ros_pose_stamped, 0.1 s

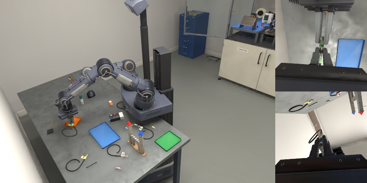R 604 99 169, -22 97 -5, -93 -20 30, 11. L 596 135 175, 4 -17 -99, -97 -23 0, 10. Base. Camera 471 1295 1070, -25 -80 -55, -93 35 -8
right_pose: {position: {x: 0.6045, y: 0.0993, z: 0.1690}, orientation: {x: -0.493, y: 0.532, z: 0.596, w: 0.343}}
right_gripper: {position: 0.0112}
left_pose: {position: {x: 0.5962, y: 0.1347, z: 0.1746}, orientation: {x: 0.781, y: -0.619, z: 0.069, w: 0.052}}
left_gripper: {position: 0.0103}
base: {forward: 0.0000, left: 0.0000, turn_left: 0.000}

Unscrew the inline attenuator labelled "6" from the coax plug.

right_pose: {position: {x: 0.6044, y: 0.0994, z: 0.1688}, orientation: {x: -0.605, y: 0.402, z: 0.500, w: 0.473}}
right_gripper: {position: 0.0000}
left_pose: {position: {x: 0.5962, y: 0.1344, z: 0.1747}, orientation: {x: 0.781, y: -0.619, z: 0.068, w: 0.052}}
left_gripper: {position: 0.0000}
base: {forward: 0.0001, left: 0.0000, turn_left: 0.000}
